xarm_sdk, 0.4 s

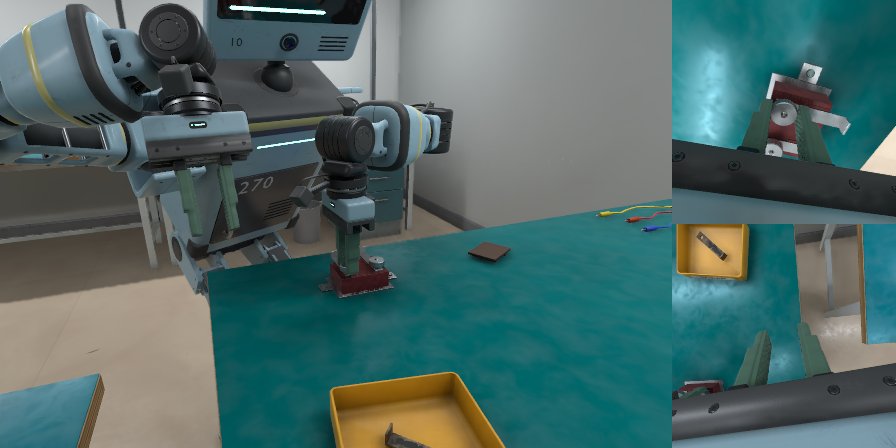R 504 -353 199, 39 -13 -91, -31 -95 0, 30. L 473 -107 55, 1 0 -100, -93 38 0, 26. Base. Camera 913 -550 348, -68 65 -34, 69 72 -2
right.set_servo_cartesian([504.1, -353.2, 198.8, -179.8, -24.5, -18.4])
right.set_gripper_position(229)
left.set_servo_cartesian([473.3, -107.5, 55.0, -179.7, 0.3, -112.1])
left.set_gripper_position(200)
base.move(0.0, 0.0, 0.0)

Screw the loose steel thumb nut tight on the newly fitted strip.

right.set_servo_cartesian([503.8, -353.1, 199.0, -179.8, -24.5, -18.4])
left.set_servo_cartesian([473.3, -107.6, 55.0, -179.8, 0.2, -107.3])
left.set_gripper_position(131)
